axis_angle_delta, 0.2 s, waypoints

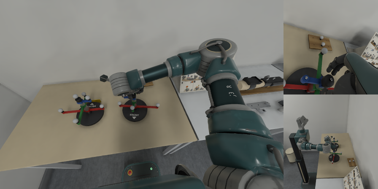R 481 -13 185, 1 1 -100, 84 -54 1, 38, tips 15 20 125, 24 73 125, 6 74 126, -10 40 66, -22 39 59. Base. Head -8 52. Camera 129 -12 635, 61 -8 -79, -14 -99 0

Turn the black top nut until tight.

position: -0.2 -0.1 0.0; rotation: -0.03 0.06 -1.00 11.5; gripper: 3.9; thumb: 0.0 0.0 0.0; index: 0.0 0.0 0.0; middle: 0.0 0.0 0.0; ring: 0.0 0.0 0.0; little: 0.0 0.0 0.0
base: 0.0 0.0 0.0
head: 0.1 0.0
